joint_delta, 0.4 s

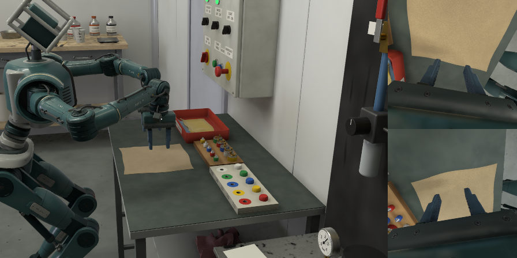R joints 84 67 -73 100 90 -103 -56, 444 -368 92, -1 0 -100, -100 2 1, 50. L joints 101 -23 -94 47 -77 91 -22, 448 -183 94, 0 0 -100, -100 2 0, 50. Torso joints 250. Base. Camera 197 -1794 679, 24 91 -34, 97 -25 1

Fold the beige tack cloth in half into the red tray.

R481503494503490522499500 L484501489507492485504500 B500500500
